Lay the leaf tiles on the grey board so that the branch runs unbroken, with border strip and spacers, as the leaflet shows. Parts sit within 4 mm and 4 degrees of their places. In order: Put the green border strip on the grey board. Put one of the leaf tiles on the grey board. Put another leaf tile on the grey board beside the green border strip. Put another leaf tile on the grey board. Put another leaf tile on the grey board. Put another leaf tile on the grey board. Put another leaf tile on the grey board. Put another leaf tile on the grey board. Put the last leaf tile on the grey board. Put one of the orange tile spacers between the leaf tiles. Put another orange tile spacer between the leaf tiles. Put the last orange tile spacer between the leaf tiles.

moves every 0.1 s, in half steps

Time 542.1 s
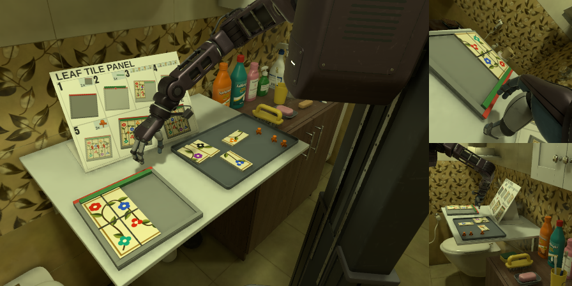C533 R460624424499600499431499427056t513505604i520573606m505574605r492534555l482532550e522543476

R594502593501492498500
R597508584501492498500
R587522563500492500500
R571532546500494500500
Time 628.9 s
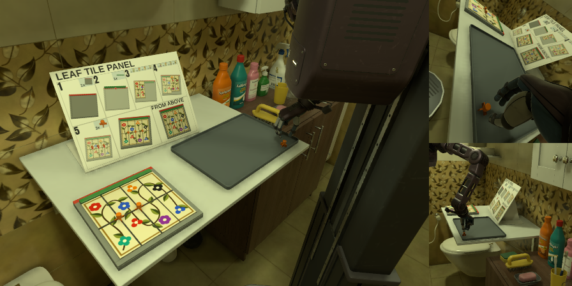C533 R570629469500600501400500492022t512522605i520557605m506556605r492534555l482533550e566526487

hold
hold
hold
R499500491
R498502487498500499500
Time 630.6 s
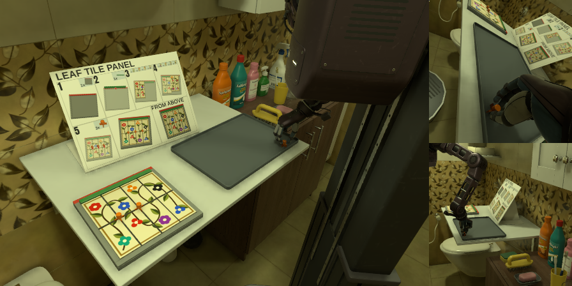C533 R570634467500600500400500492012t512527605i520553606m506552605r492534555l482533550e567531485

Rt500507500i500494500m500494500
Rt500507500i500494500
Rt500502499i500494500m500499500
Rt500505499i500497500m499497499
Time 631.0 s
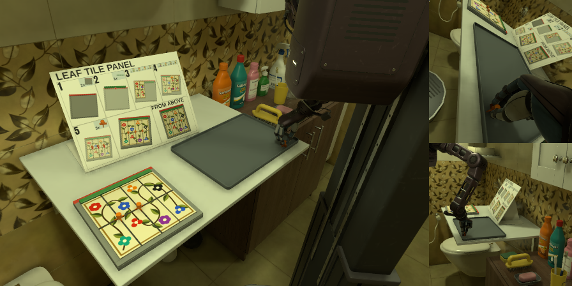C533 R570634467500600500400500492007t512529606i520548606m506550606r492534555l482533550e567531485

Rt501511497i499497499m499495498r500500499l500500499
Rt501511497r500500497l500500498
R496496499t501509497
R496492499l500500498
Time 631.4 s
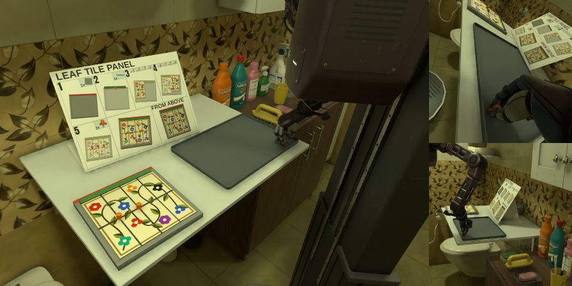C533 R570633467500600500400500492006t512531605i520548606m505550606r492534553l482533548e567531486

R498486499r500501498l500500498
R499482497
hold
hold
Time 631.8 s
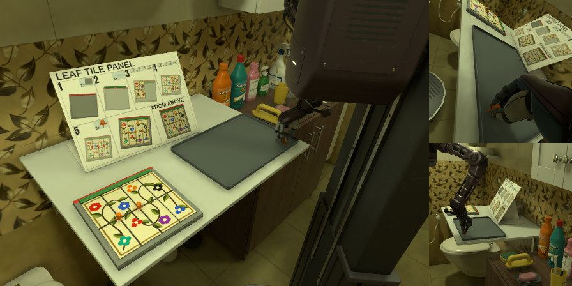C533 R570631467500600500400500492006t512531605i520548606m505550606r492535551l482533547e566529486

hold
R495488496
R487474489
R466464474500502500500
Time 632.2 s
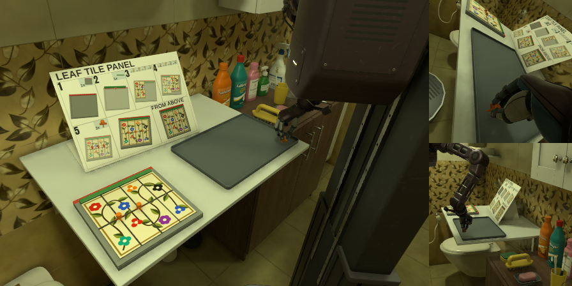C533 R568627465500600500400500492006t512531605i520548606m505550606r492535551l482533547e565527487

R441460456
R415470437
R397484423
R388494416500502500500
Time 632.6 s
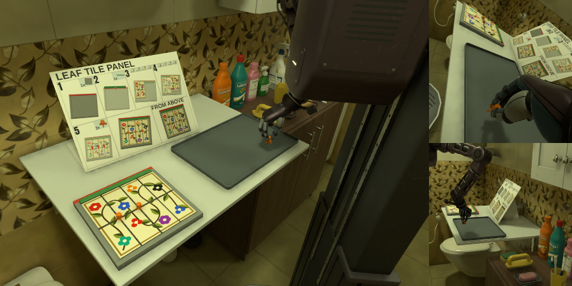C533 R550622452501600500400501493006t513531605i520548606m505550606r492535551l482533547e561522489

R387496414
R384498410t499507498i499496498r500500499l500501499
R385498413499500502500t499508498
R385500413501502503500
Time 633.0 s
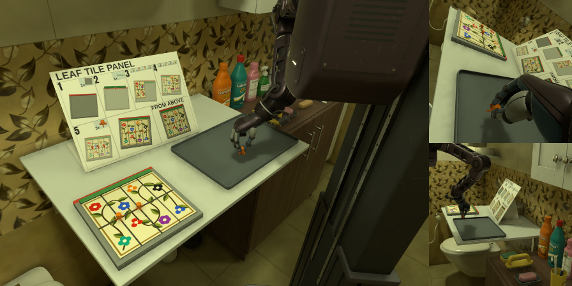C533 R526622434500600500400500495006t512530605i520547605m505550606r492534551l482534546e559532486

R387500414t500510497m500494497
R385498413t501509498
R385498413501502503500m500495498e441590448
R387500414t501510497r500501499e429586440
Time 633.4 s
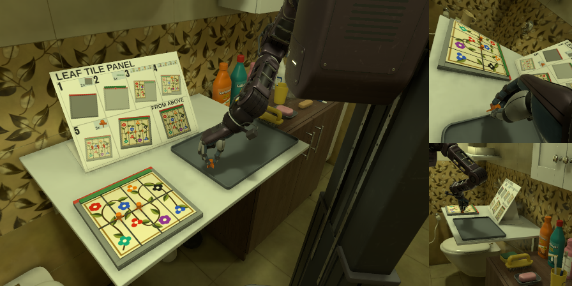C533 R502622416499600501400499496005t512530606i520547605m505550606r492535550l482534546e551552477

R385500413503502503500e424580430
R387502414503502503500l500500499e422570423
R392504417503502505500
R407514428
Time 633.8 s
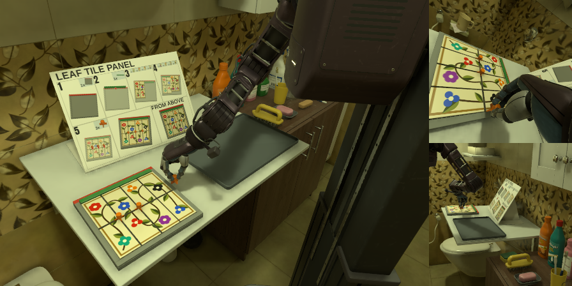C533 R478623398496600503400497497005t512531605i520548605m505550606r492535550l482534545e534567461

R426524443
R453528462
R477526480
R494516494
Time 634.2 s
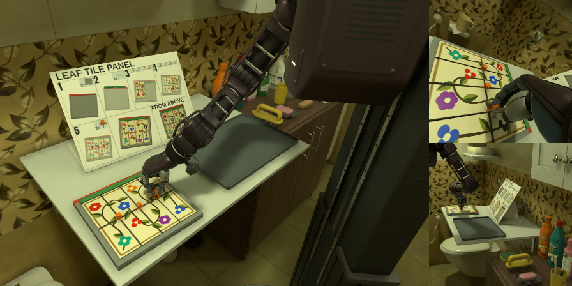C533 R469628391496600503400496498005t512531605i520548605m505550606r492535549l482534545e527572450

hold
hold
hold
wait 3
R503500499
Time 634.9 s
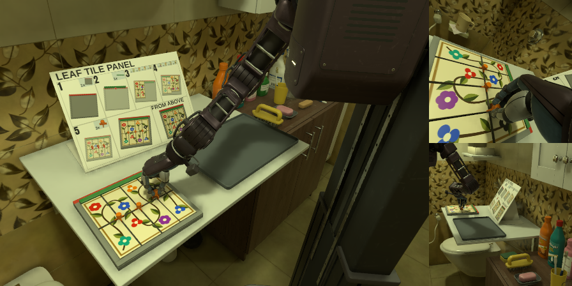C533 R469629392496600502400496498005t512531605i520548605m505550606r492535549l482534545e527572450

hold
hold
hold
R501502496502502501500
R501504496506506500500
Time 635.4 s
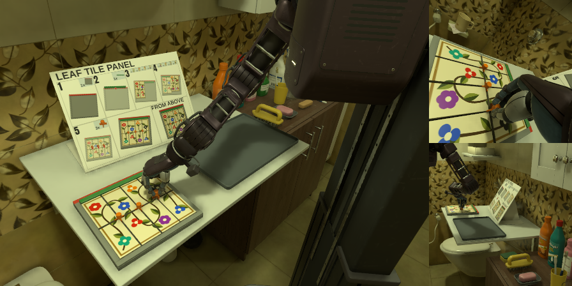C533 R470629392496600503400496498005t512531605i520548605m505550606r492535549l482534545e527572450

R502506494506506500500
R499506496
R501504498
R500504500
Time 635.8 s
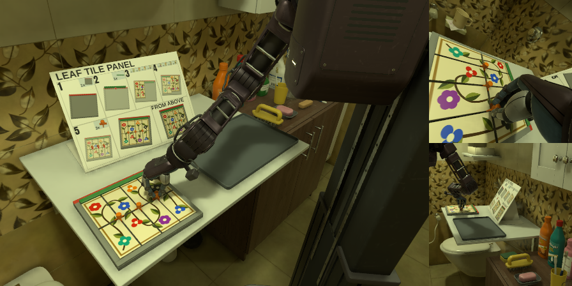C533 R470630391496600506400496500005t512531605i520548605m505550606r492535549l482534545e527573448

R500506500
R501500498
hold
hold
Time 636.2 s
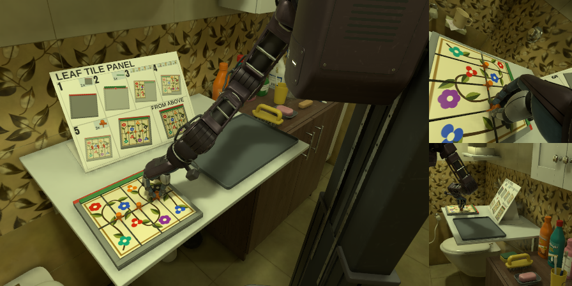C533 R470630391496600506400496500005t512531605i520548605m505550606r492535549l482534545e527574448

hold
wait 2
Rt501507498i499497499
Rl501500501
R498500499r500499501
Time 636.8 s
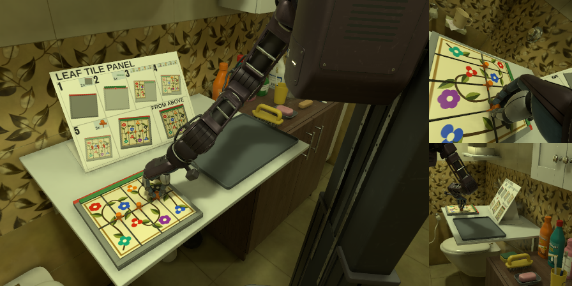C533 R470630391496600506400496500006t512530605i520548605m505550606r492535550l482534545e527574448

R500500500
R502500501
R502500501
hold
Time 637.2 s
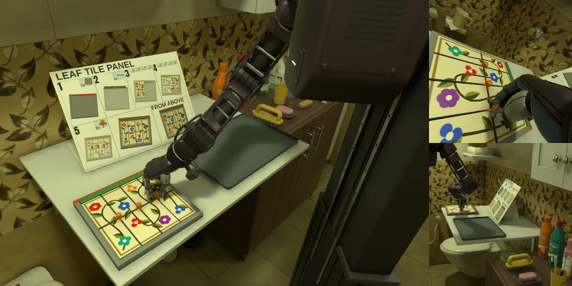C533 R470630392496600506400496500006t512530605i520548605m505550606r492534550l482534546e528573448

hold
R499500496
R497500495
R497500495
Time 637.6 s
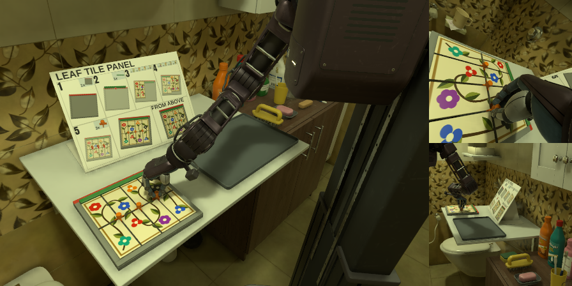C533 R470630391496600506400496500006t512530605i520548605m505550606r492534550l482534546e527573448

hold
R499500497
hold
R503502499
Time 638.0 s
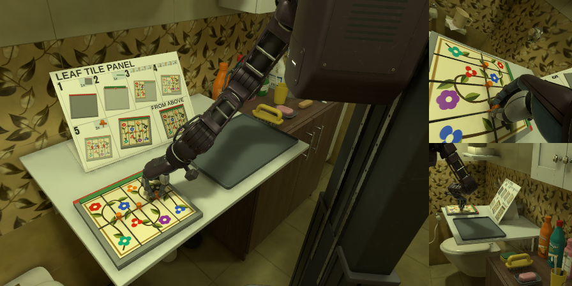C533 R470630391496600506400496500006t512530605i520548605m505550606r492534550l482534546e527574447

R502502501
hold
hold
R501502498
R501504498
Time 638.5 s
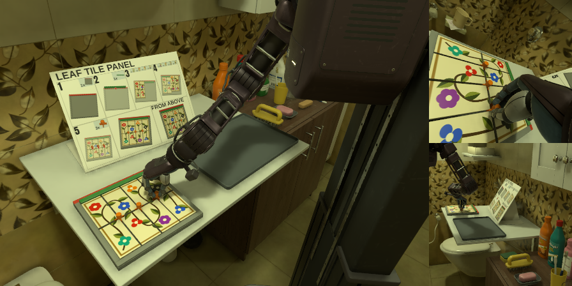C533 R470630392496600506400496501006t512530605i520548605m505550606r492534550l482534546e528574448

R501504496
R501504496
R501506498
hold
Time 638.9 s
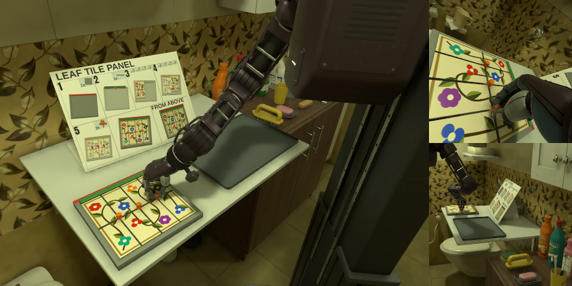C533 R470631391496600506400496500006t512530605i520548605m505550606r492534550l482534546e528574447

hold
Rt500507498i500498499
Rt500503499i500499500m500498499
Rt500499500i500501500m500501500
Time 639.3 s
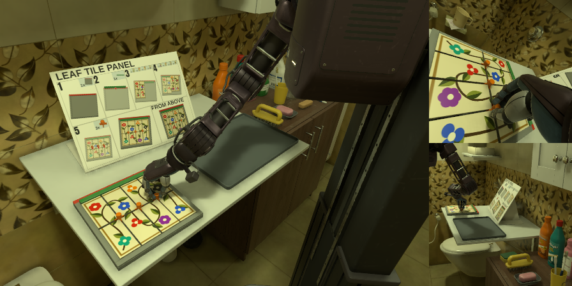C533 R470632392496600506400496500007t512530605i520548606m505550606r492534550l482534546e528574447

R499500497t500497500i500503500m500503500
Rt500495500i500504500m500504500
Rt500491499i500509500m500509499r500500502l500500501
Rt500494499i500506500m500505499r500499502l500499502
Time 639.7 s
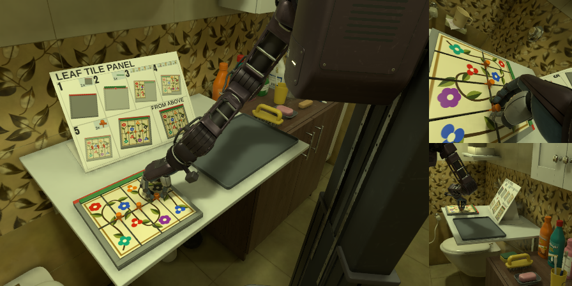C533 R470632392496600506400496500020t512523605i520555605m505557606r492534551l482534546e528574447

Rm500502499r500499503l500499503
Rt501500500l500499502
R501498498m500499500r500500502
R501494498l500500501
R501488498r500500501l500500501
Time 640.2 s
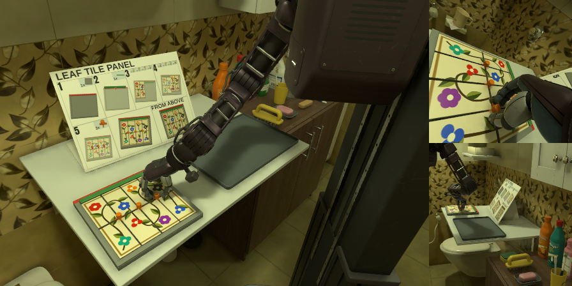C533 R470631391496600506400496500022t513522605i520557605m505557605r492534554l482533549e528574447

R501482498r500500501l500500501
R501484498
hold
hold
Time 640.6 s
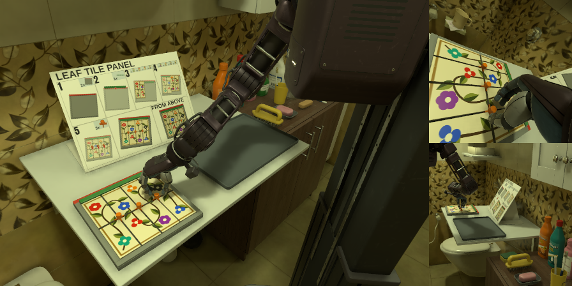C533 R470628392496600506400496501022t513522605i520557605m505557605r492534555l482533550e527573448

hold
Re481488507
Re460476514
Re448468517
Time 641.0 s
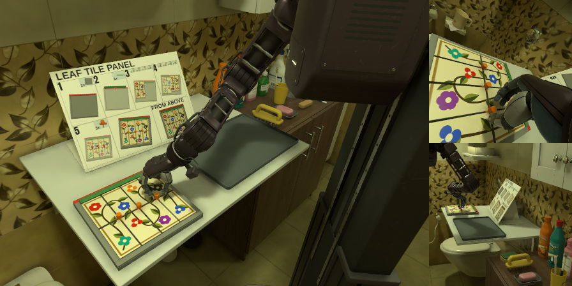C533 R470628391496600506400496500022t513522605i520557605m505557605r492534555l482533550e524571449

Re445464514
Re444462510
Re446462504
R501494498t500491500i500509500m500509500e455466502
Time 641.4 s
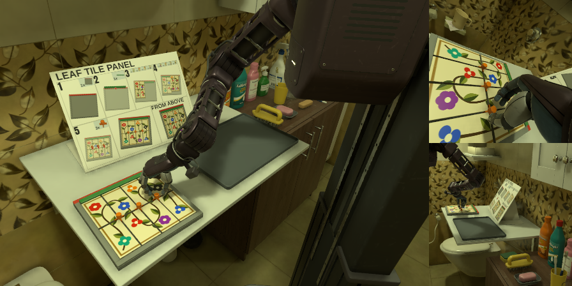C533 R470628392496600506400496501022t513522605i520557605m505557605r492534555l482533550e512563451

R499482497t500486500i500514500m500514500e471476505
R499462497499500497500e484480512
R497438497497498497500e486472519
R492418491495498496500e471456520
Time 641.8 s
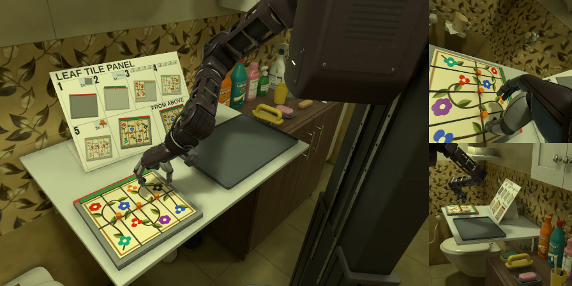C533 R469619391497600504400497500049t513509605i520570605m505570605r492534555l482533550e508558454

R485404482494498494500e428416508
R478402476494498494500e401380494
R467402460e390360463
R471412445e401366435
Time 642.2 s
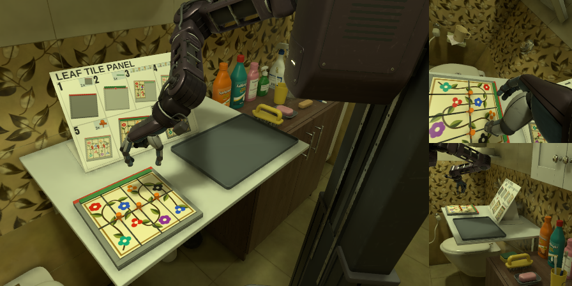C533 R464599385499600500400499499049t513508605i520570605m505571605r492534555l482533550e490537452

R519442447501500498500e415366412
R572476466e433374388
R577494489e456404394
R554498501e475440421
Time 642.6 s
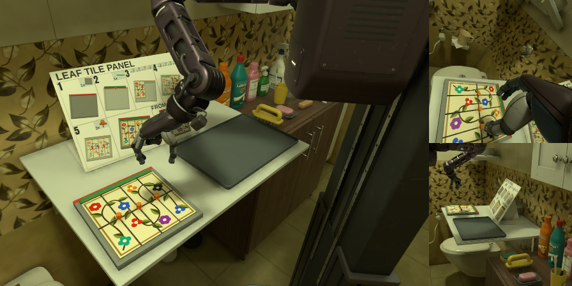C533 R475593379499600500400499499049t513508605i520570605m505571605r492534555l482533550e476512431

R527500500e489468456
R509500499
hold
hold
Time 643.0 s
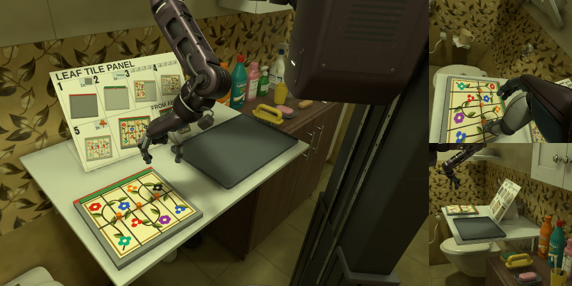C533 R477593380500600500400500499049t513508605i520570605m505571605r492534555l482533550e474508426

hold
hold
R503500497
R503500497
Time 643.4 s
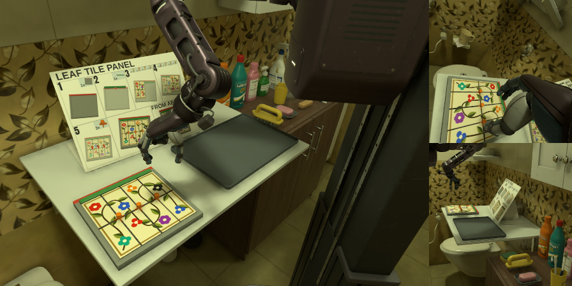C533 R477593380500600500400500499049t513508605i520570605m505571605r492534555l482533550e474508426

hold
hold
hold
hold
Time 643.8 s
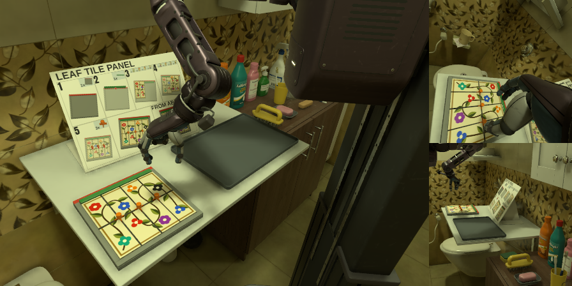C533 R477593379500600500400500499049t513508605i520570605m505571605r492534555l482533550e474508426

hold
hold
hold
hold
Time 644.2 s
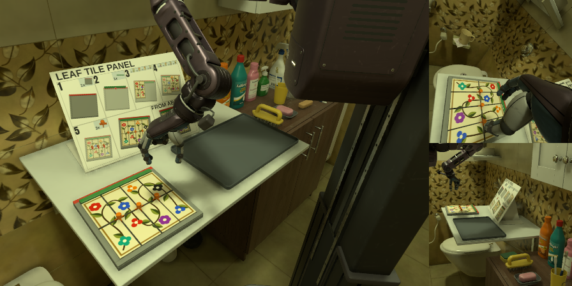C533 R477593379500600500400500499049t513508605i520570605m505571605r492534555l482533550e474508426

done
